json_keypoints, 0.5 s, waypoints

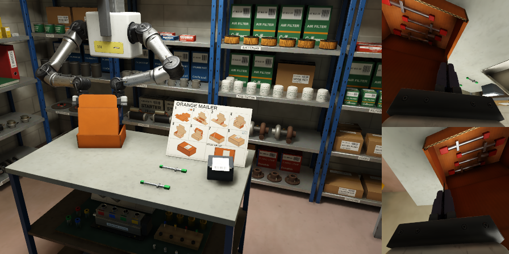R 456 29 170, 29 10 -95, -22 98 4, 3. L 391 219 169, 30 11 -95, -43 90 -4, 3. Base. Camera 1759 1065 759, -88 -27 -39, -30 95 2
{"right": {"points": [420.9, 16.5, 283.9, 458.5, 17.5, 169.4, 453.6, 39.5, 170.2]}, "left": {"points": [355.5, 206.5, 283.2, 386.1, 229.3, 168.9, 395.9, 208.9, 169.7]}, "base": [0.0, 0.0, 0.000]}

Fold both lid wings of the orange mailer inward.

{"right": {"points": [350.7, -8.2, 213.2, 430.9, 7.4, 124.5, 425.3, 29.8, 126.5]}, "left": {"points": [285.3, 182.0, 211.9, 358.1, 219.5, 123.5, 367.6, 198.4, 125.3]}, "base": [0.1, 0.0, 0.000]}
